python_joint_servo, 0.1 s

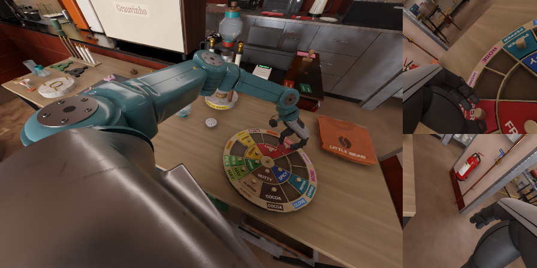R joints -6 49 49 139 56 -108 28, 328 -460 202, 0 0 -100, 94 -34 0, 96, tips 15 -12 123, 21 106 124, 4 106 125. L joints 91 24 -106 64 117 -39 -39, 597 83 49, 0 0 -100, -42 91 0, 26, tips 15 -26 124, 24 -67 125, 6 -67 125. Torso joints 312. Base. Head 52 52. Camera 113 59 521, 39 49 -78, 78 -62 0
right.servo_j([-0.101, 0.857, 0.859, 2.432, 0.974, -1.889, 0.484])
right.gripper.move(0.096)
right.move_thumb(0.015, -0.012, 0.123)
right.move_index(0.021, 0.106, 0.124)
right.move_middle(0.004, 0.106, 0.125)
left.servo_j([1.585, 0.411, -1.850, 1.117, 2.039, -0.677, -0.682])
left.gripper.move(0.026)
left.move_thumb(0.015, -0.026, 0.124)
left.move_index(0.024, -0.067, 0.125)
left.move_middle(0.006, -0.067, 0.125)
torso.move(0.312)
base.move(0.000, 0.000, 0.000)
head.move(0.902, 0.901)

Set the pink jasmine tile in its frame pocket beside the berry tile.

right.servo_j([-0.106, 0.851, 0.856, 2.431, 0.967, -1.883, 0.480])
left.servo_j([1.633, 0.419, -1.873, 1.143, 2.065, -0.688, -0.665])
left.gripper.move(0.025)
torso.move(0.315)
